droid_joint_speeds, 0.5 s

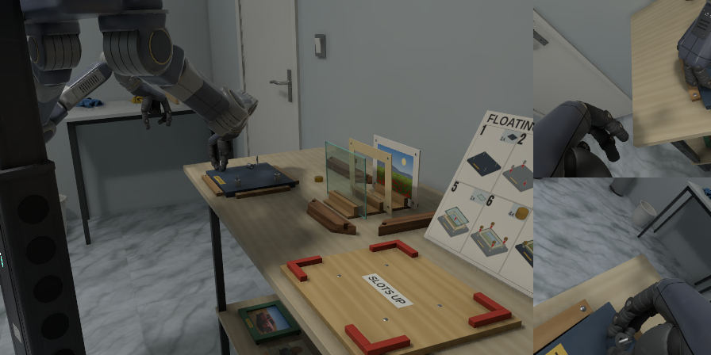R joints -20 60 -44 28 71 -60 -64, 534 181 36, 1 1 -100, -3 100 1, 7, tips 15 35 124, 24 56 125, 6 59 125, -10 43 56, -22 42 51. L joints 90 45 -70 116 48 -85 5, 424 359 173, 0 -1 -100, -100 1 0, 46, tips 14 -13 126, 22 -83 127, 5 -63 118, -10 -40 66, -21 -39 59. Torso joints 633. Base. Camera -408 -1115 463, 63 72 -28, 74 -67 -5

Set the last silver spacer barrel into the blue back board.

[0.00, 0.00, 0.00, 0.00, 0.00, 0.00, 0.00, 1.00, 0.000, 0.000, 0.000, 0.000, 0.000, 0.000, 0.000, 0.000, 0.000, 0.000, 0.000, 0.000, 0.000, 0.000, 0.000, 0.00, 0.00, 0.00, 0.00, 0.00, 0.00, 0.00, 0.25, 0.002, 0.025, -0.004, -0.007, -0.025, -0.005, 0.002, 0.014, -0.054, 0.000, 0.000, 0.000, 0.000, 0.000, 0.000, 0.000, 0.000, 0.000, 0.000]
